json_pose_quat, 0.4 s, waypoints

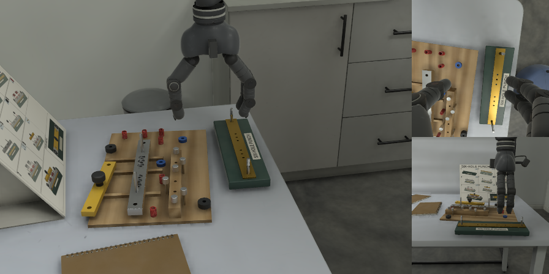R 758 -20 94, -1 0 -100, -93 -37 1, 106, tips 0 -69 177, 15 59 178, -15 60 178. Camera 504 907 553, 25 -84 -48, -96 -26 -3
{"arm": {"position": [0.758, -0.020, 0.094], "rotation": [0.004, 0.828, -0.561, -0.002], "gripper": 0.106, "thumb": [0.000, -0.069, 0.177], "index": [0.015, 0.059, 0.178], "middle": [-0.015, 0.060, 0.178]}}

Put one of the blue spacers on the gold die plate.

{"arm": {"position": [0.797, -0.016, 0.079], "rotation": [0.003, 0.828, -0.561, 0.000], "gripper": 0.077, "thumb": [0.000, -0.056, 0.177], "index": [0.015, 0.041, 0.170], "middle": [-0.015, 0.041, 0.170]}}
